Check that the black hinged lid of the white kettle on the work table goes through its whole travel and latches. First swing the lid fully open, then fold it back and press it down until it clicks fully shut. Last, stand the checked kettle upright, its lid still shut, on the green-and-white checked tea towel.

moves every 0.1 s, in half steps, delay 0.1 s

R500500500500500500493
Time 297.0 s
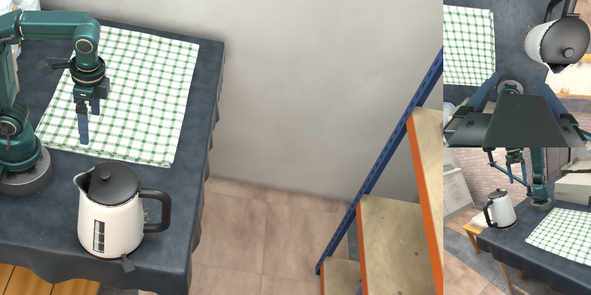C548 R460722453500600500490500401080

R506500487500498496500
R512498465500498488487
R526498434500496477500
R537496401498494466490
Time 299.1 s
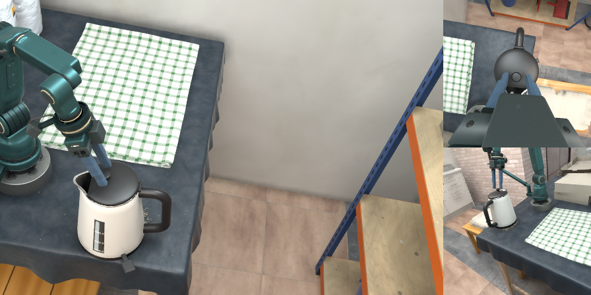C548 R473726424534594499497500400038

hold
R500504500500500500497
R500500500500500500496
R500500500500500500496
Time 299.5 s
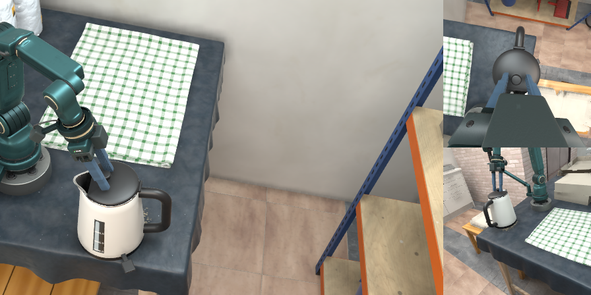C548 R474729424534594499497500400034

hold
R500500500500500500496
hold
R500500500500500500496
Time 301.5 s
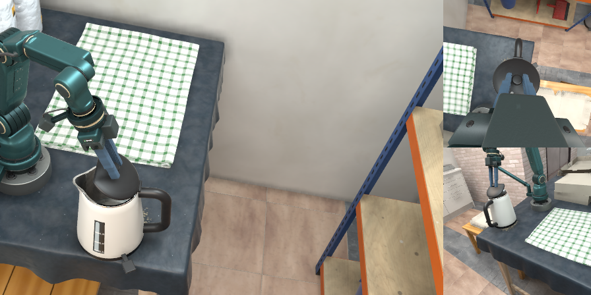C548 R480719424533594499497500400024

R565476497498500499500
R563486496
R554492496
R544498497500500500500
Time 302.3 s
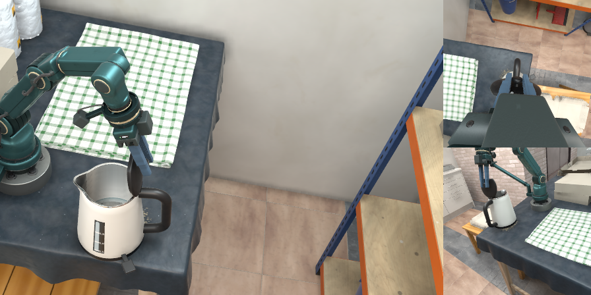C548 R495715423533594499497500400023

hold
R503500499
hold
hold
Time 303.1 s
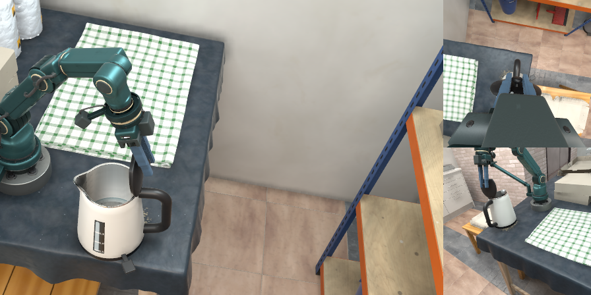C548 R494715423533594499497500400023

R439508500
R432516500
R431528502498500499500
R433538502
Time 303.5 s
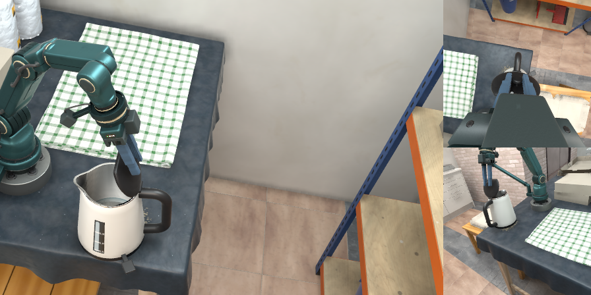C548 R486716424534594499497500400024

R441544501
R449550499
R461548499
R469546500
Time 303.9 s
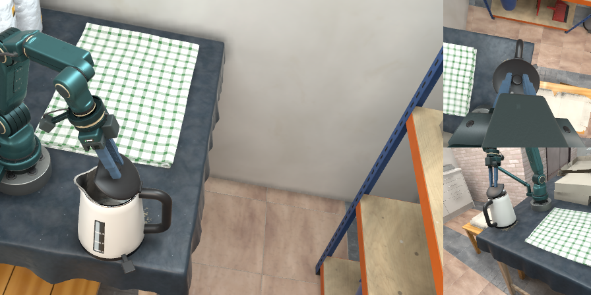C548 R478721424535594499497500400024

R479538499500502500500
R487530499
R491524499
R496520500
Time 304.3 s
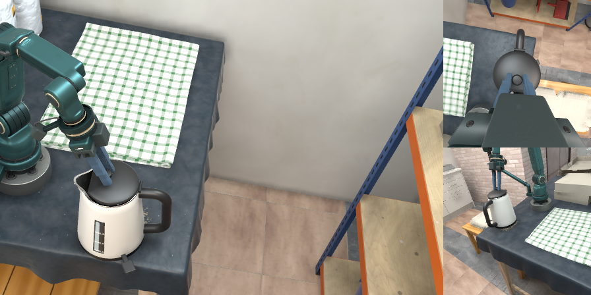C548 R474728424535594499497500400023

R497520498
R498520499
hold
hold
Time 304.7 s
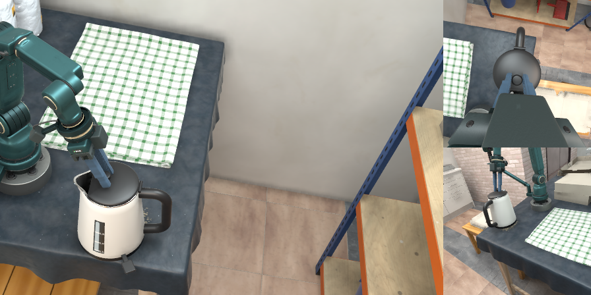C548 R474729424536593498497500400024

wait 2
R498508499
R498502499
hold
R500500500501500503521
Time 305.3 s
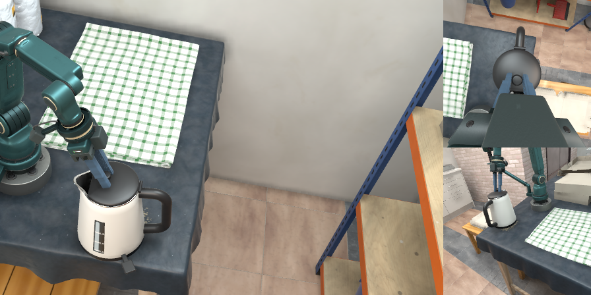C548 R474729424535593498497499400023

hold
hold
R500500500
R503498499500500500504
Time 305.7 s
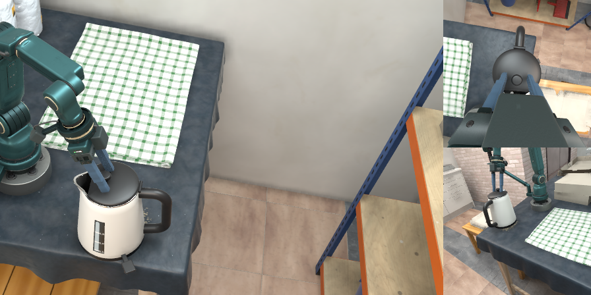C548 R474729424535594498497499400044

R512492500501500503500
R526484500500500507500
R549486500501500514500
R572490497501500522500
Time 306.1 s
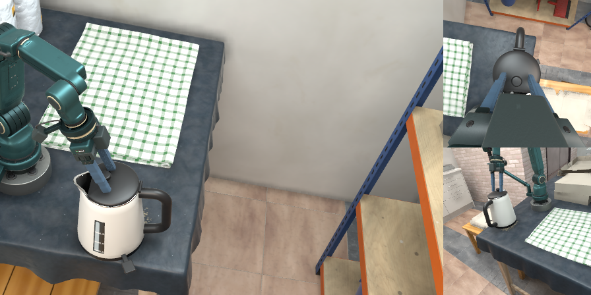C548 R476728424533595499497500400048

R584498497500500526500
R582504496500500526500
R574508498501500522500
R562508498500500516500
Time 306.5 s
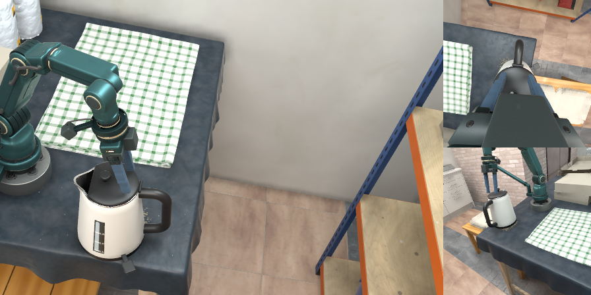C548 R488728424519598499497500400048

R548508499500500512500
R531504500
hold
R507500500
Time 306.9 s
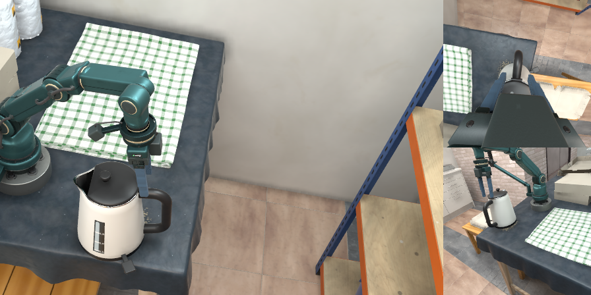C548 R495729423513599499497500400048

R503500499500500500500
hold
hold
hold
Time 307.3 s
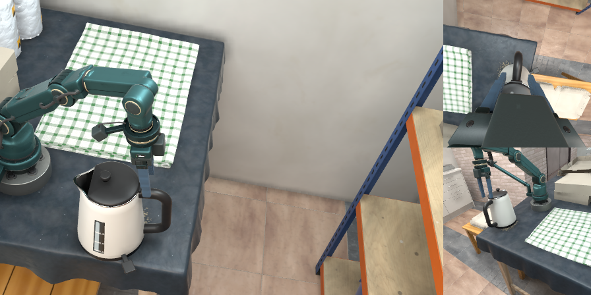C548 R495729423513599499497500400048

hold
R503512499499500502500
R503526499500500504500
R501552498500500507500
R500576500503500511500
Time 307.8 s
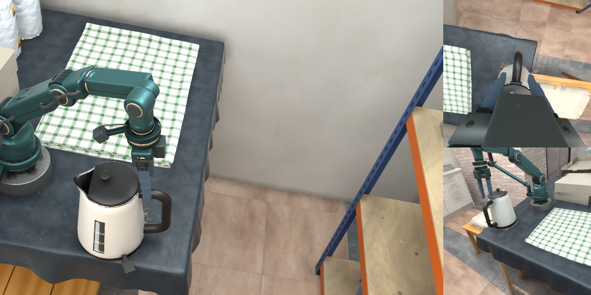C548 R495731423511599499497499400048

R498592499502500513500
R497598501501500514497
R495592501500500512500
R495580501500500512500
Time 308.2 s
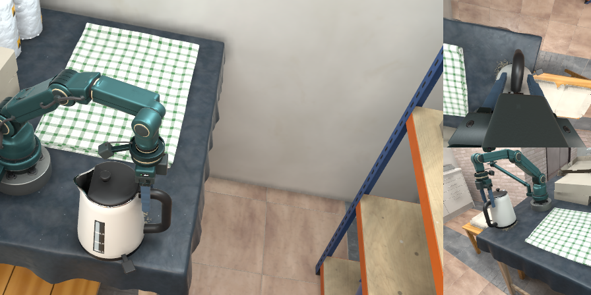C548 R495746423504600500497500400045

R493560500
R496542500
R497524501501500503500
hold
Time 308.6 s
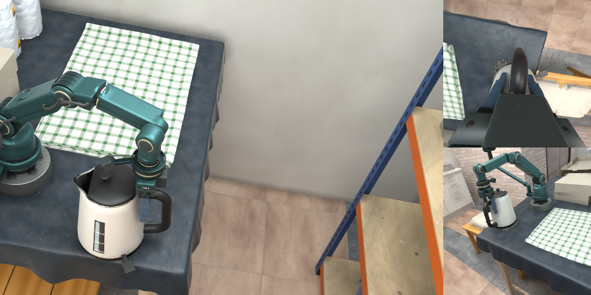C548 R494754423501600500497500400045

R500506500
R500502500500500500460
R500500500500500500460
R500500500500500500466
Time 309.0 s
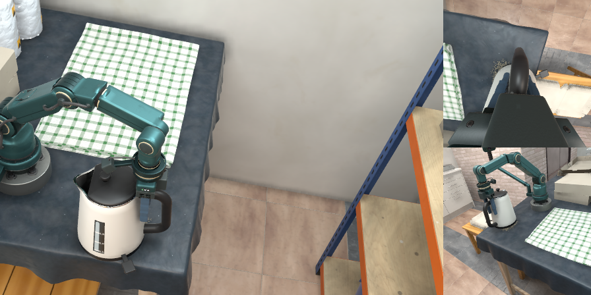C548 R494755423500600500497500400024

hold
hold
hold
R498492499
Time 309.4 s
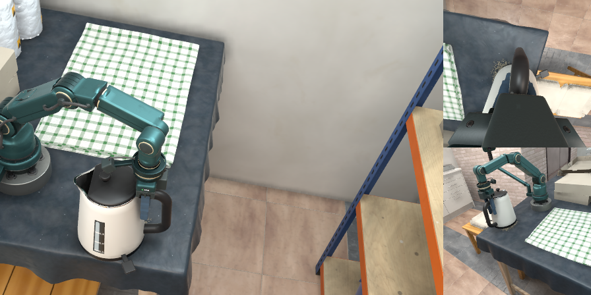C548 R494755423500600500497500400024

R498480499499500502500
R496464502500500504500
R496446507499498506500
R494442517
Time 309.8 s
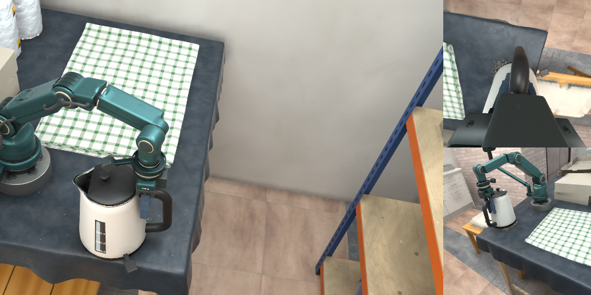C548 R495753423501600500497500400024

R490448524
R494454525501500505500
R494464522
hold
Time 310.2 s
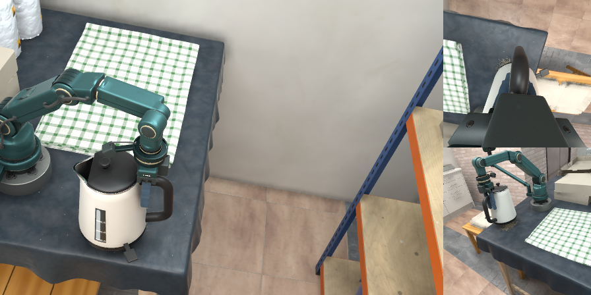C548 R494746426499600500497500400024

hold
hold
R495494501499500506500
R495494501499500509500
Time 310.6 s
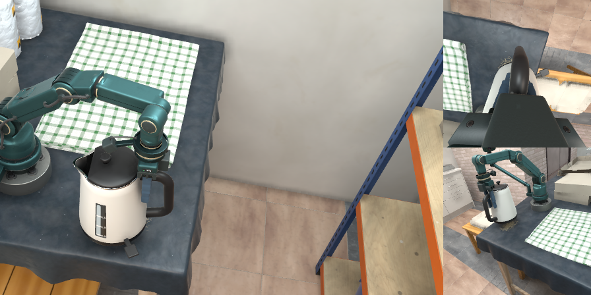C548 R494744427499600500497500400024

hold
hold
hold
hold
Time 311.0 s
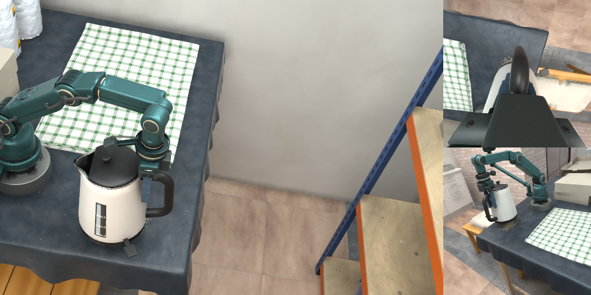C548 R494744427498600500497500400024

R493494519500500507500
R489494540
R487494574
R485494601
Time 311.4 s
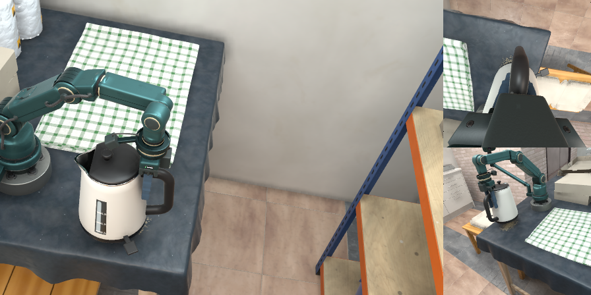C548 R494744430497600500497500400024

R481494627
R479494642
R478492651
R479492653
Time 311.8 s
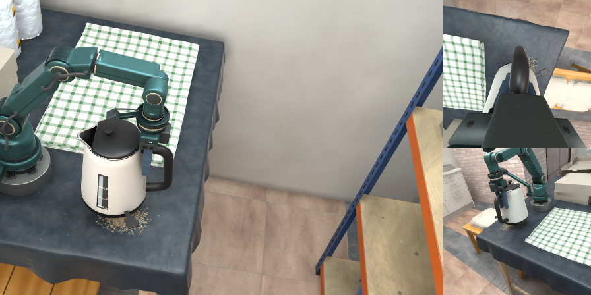C548 R492744452497600500497500400024

R480492656
R480492656
R480494656
R480494656
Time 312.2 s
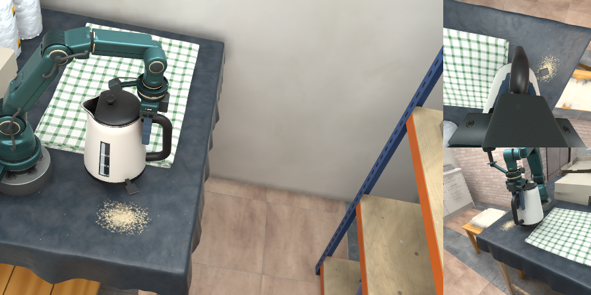C548 R490744472497600500497500400024

R480494656
R480492656
R482492653
R481498646
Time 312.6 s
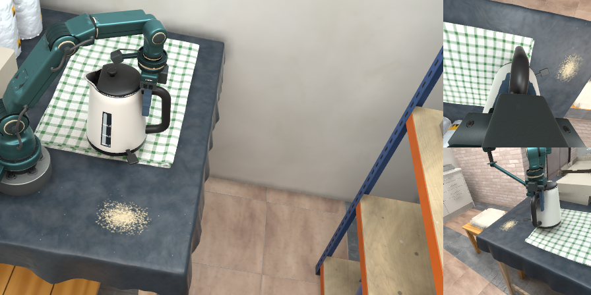C548 R488743496497600500497500400024

R483514623
R484532598
R487544563
R491546534
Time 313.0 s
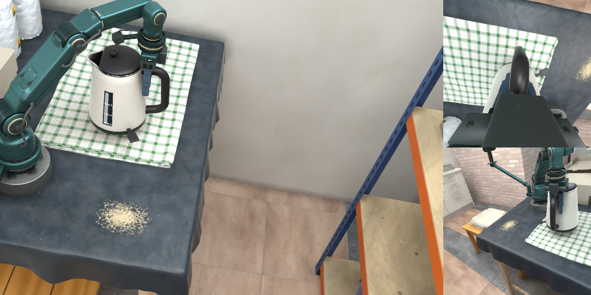C548 R486747516497600500497500400024

R493538512
R495528501
R496518500
R497510498
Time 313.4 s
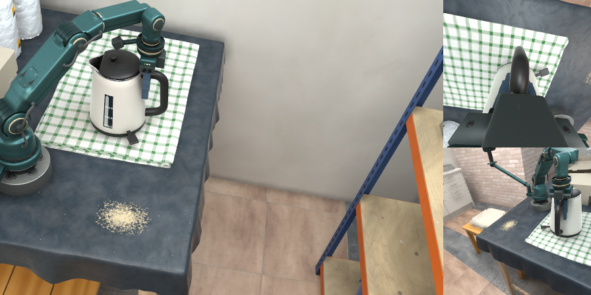C548 R485753518497600500497500400024

R497504498
hold
hold
hold
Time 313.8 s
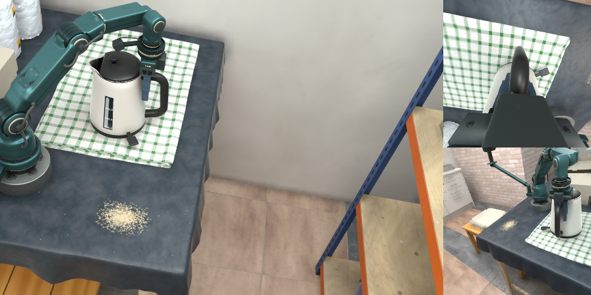C548 R486754518497600501497500400024

R500492500
hold
hold
hold
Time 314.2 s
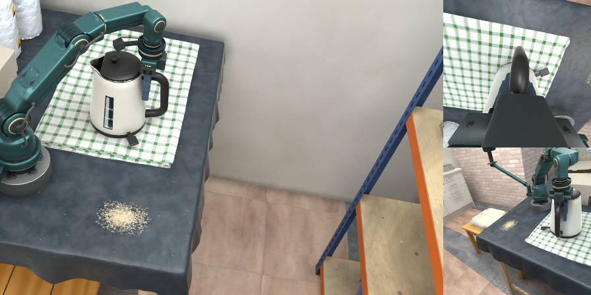C548 R486754518497600500497500400024

hold
R497492498501500505524
R497502498500500500500
hold
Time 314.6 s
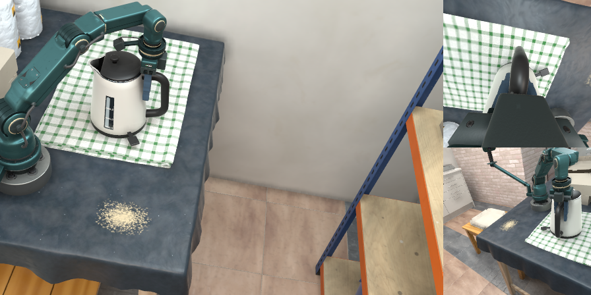C548 R486753518497600501497500400041

hold
R498504499500500500509
R500494500501500498500
R501480498503500495516
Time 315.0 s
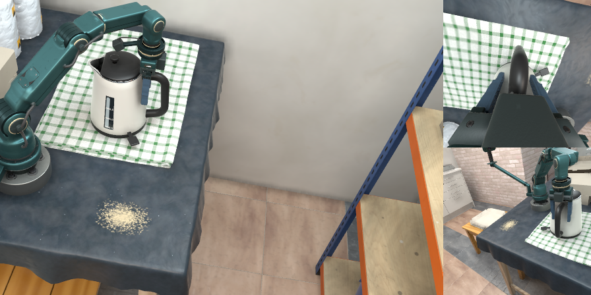C548 R486754518497600501497500400057

R507452500506500487500
R516420500510500480506
R522390499516500474500
R522370495520500470500
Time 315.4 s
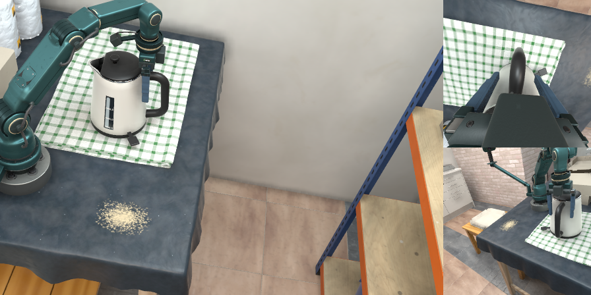C548 R487744518506600505497505400079

R509364485520500470500
R489368472519500472500
R471384463516500477500
R460404459512500484500
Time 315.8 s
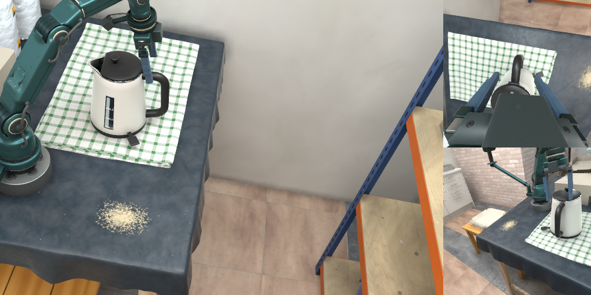C548 R488726515519597514499515401079

R460428462509500489500
R467448470
R478468479503500495500
hold
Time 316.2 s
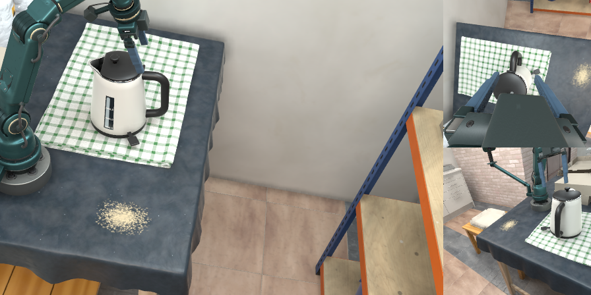C548 R482715510525595519500520402079

hold
hold
hold
hold
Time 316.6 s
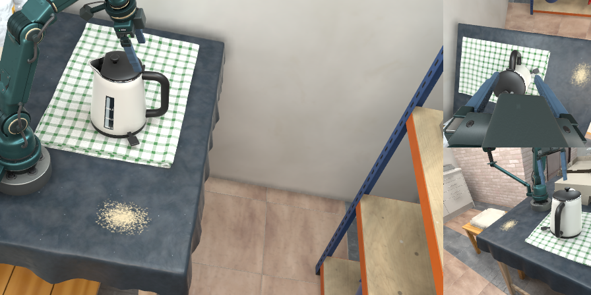C548 R481713509526594520500520402079

hold
hold
hold
hold
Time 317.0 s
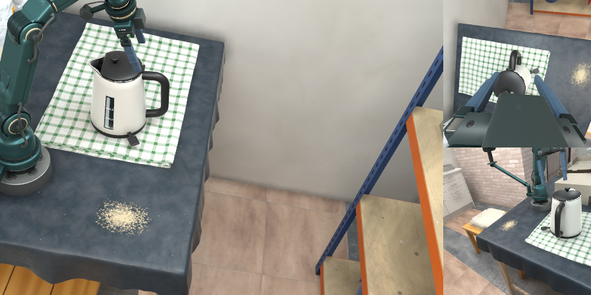C548 R481713509526594520500520402079

hold
hold
hold
hold
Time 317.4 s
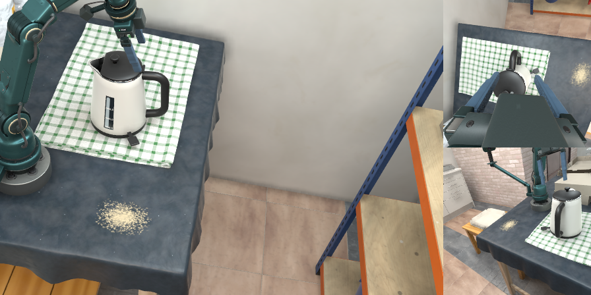C548 R481713509526594520500520402079

done
